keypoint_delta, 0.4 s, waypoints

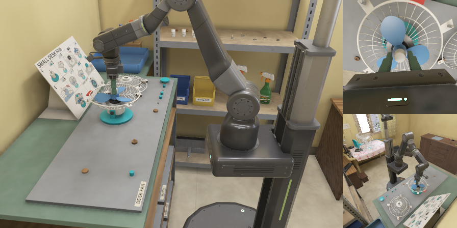R -241 577 1190, 0 100 0, -17 0 99, 38. Base. Camera 1578, 1 51 86, 100 -1 0

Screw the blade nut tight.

R499498500526499510477499489 B500500500
